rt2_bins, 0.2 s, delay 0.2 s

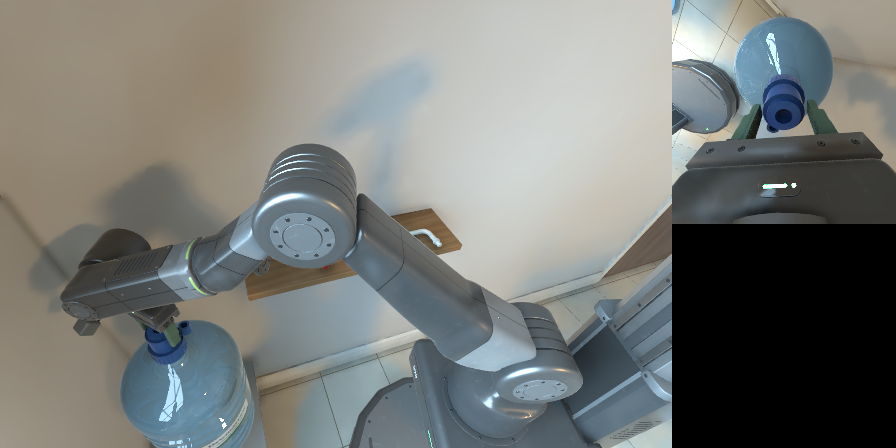R 704 -136 827, 0 0 -100, 88 -48 0, 65. Base. Camera 402 235 1465, -8 -74 -67, -100 5 6

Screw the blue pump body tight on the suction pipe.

0 128 128 127 128 128 208 105 128 128 128
